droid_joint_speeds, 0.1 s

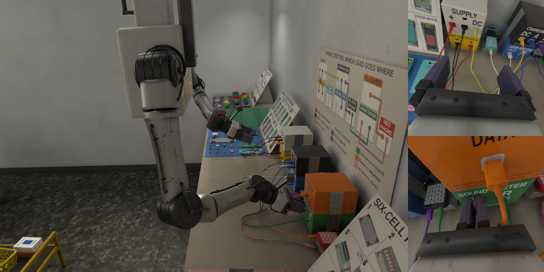R joints 3 21 -46 94 -45 -46 -103, 469 -133 53, 90 -1 -44, -2 -100 0, 7. L joints -3 62 -60 131 -46 -62 -83, 326 277 167, 90 -1 -43, -1 -100 0, 94. Torso joints 527. Base. Camera 218 -995 681, -8 93 -37, 100 6 -6

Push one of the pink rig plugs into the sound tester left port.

[0.08, -0.02, 0.01, -0.06, 0.01, 0.02, 0.00, 1.00, 0.02, 0.00, 0.01, -0.01, 0.02, 0.01, -0.01, 0.01, 0.000, 0.000, 0.000, 0.00]
